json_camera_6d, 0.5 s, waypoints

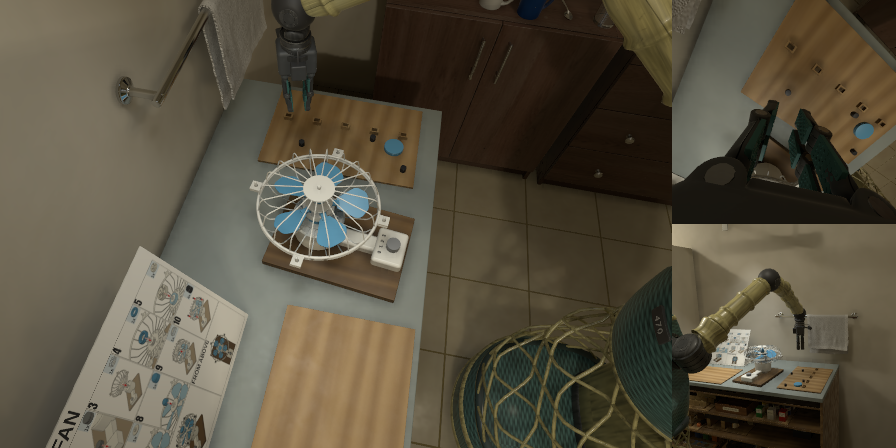R -88 -291 1033, -5 51 86, 99 -11 12, 26. Base. Camera 939, 4 -50 -86
{"arm": {"position": [-0.088, -0.291, 1.033], "rotation": [-0.152, -0.855, 0.496, 0.987, -0.109, 0.116], "gripper": 0.026}, "base": [0.000, 0.000, 0.000]}

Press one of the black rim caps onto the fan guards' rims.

{"arm": {"position": [-0.092, -0.257, 1.147], "rotation": [-0.093, -0.861, 0.499, 0.995, -0.058, 0.086], "gripper": 0.026}, "base": [0.000, 0.000, 0.000]}
